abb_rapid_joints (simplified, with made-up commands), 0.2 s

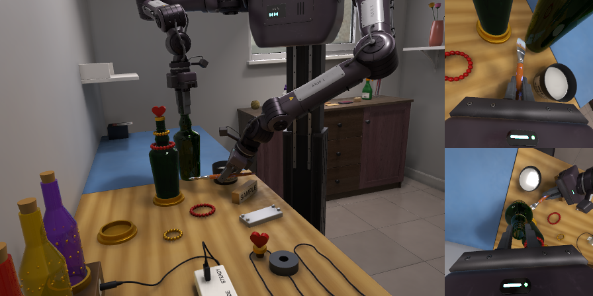R joints 92 75 -111 129 -75 -11 165, 330 -289 267, 0 0 -100, 39 92 0, 26. L joints 42 13 -99 74 -23 -11 -121, 338 -156 53, 2 -63 -78, -94 -27 20, 10. Torso joints 929. Base. Camera 1203 327 429, -84 -47 -27, -47 88 -6
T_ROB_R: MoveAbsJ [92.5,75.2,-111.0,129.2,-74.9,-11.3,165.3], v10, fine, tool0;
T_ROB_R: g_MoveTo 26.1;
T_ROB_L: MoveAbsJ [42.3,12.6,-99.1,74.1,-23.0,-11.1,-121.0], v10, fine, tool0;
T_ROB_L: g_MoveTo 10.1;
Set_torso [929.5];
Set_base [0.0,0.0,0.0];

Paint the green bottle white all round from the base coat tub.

T_ROB_R: MoveAbsJ [92.6,75.3,-110.9,129.2,-75.0,-11.1,165.2], v10, fine, tool0;
T_ROB_R: g_MoveTo 0.0;
T_ROB_L: MoveAbsJ [42.5,12.6,-98.9,75.9,-23.4,-12.7,-120.2], v60, fine, tool0;
T_ROB_L: g_MoveTo 0.0;
Set_base [0.0,0.1,0.0];
